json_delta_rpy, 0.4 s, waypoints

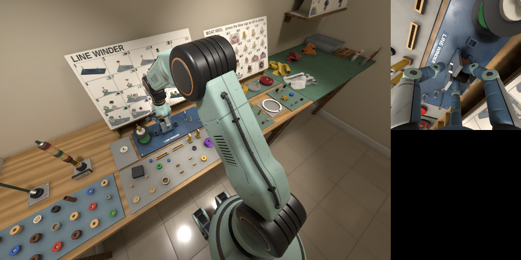R 538 54 86, 0 0 -100, 100 -1 0, 35, tips 0 -32 147, 20 11 147, -20 11 147. Base. Camera 37 171 669, 50 -32 -80, -53 -85 0

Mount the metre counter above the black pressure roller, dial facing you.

{"arm": {"position": {"x": 0.1, "y": 0.0, "z": 22.1}, "grip": 0.26, "thumb": {"thumb_x": 0.0, "thumb_y": 3.8, "thumb_z": 0.0}, "index": {"index_x": 4.1, "index_y": 2.6, "index_z": -0.5}, "middle": {"middle_x": -4.1, "middle_y": 2.6, "middle_z": -0.5}}}
